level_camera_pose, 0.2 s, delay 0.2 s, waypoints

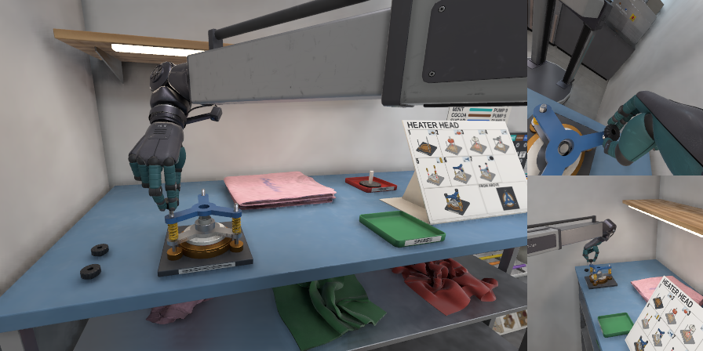R -162 161 412, 0 100 -1, 5 -1 -100, 21, tips 15 28 122, 23 64 123, 6 65 123, -8 28 64, -17 31 56. Base. Camera 291, 1 26 96, 100 -2 0
R460540353500600499505499400021t500500500i500500500m500500500r500500500l500500500 B500500500

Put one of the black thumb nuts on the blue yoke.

R460542353500600500504500400006t502518494i499490498m499490496l501500501
